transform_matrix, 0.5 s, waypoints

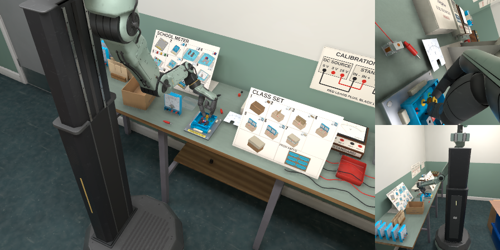R 222 487 849, 18 -40 -90, 95 31 5, 2, tips 20 41 148, 22 69 149, 8 54 76, -13 51 67. Base. Camera 626 -711 1947, -29 67 -68, 91 42 2
matrix: -0.261 0.949 0.178 0.222 0.862 0.312 -0.398 0.487 -0.433 0.049 -0.900 0.849; gripper: 0.002; thumb: 0.020 0.041 0.148; index: 0.022 0.069 0.149; middle: 0.008 0.054 0.076; ring: -0.013 0.051 0.067
base: 0.000 0.000 0.000

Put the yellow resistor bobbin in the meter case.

matrix: -0.261 0.948 0.179 0.220 0.866 0.312 -0.391 0.487 -0.427 0.053 -0.903 0.845; gripper: 0.000; thumb: 0.021 0.055 0.143; index: 0.024 0.055 0.145; middle: 0.008 0.053 0.076
